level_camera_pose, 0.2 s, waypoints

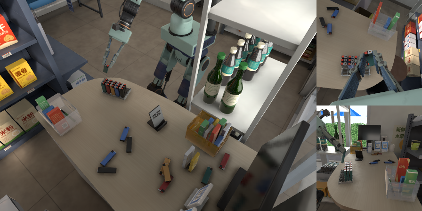R -247 674 827, -43 69 -58, -90 -40 19, 22. Base. Camera 866, 0 77 63, 100 0 0
R438669457457569442410460519022 B500500500

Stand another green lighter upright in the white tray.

R436675463461558429408475530014
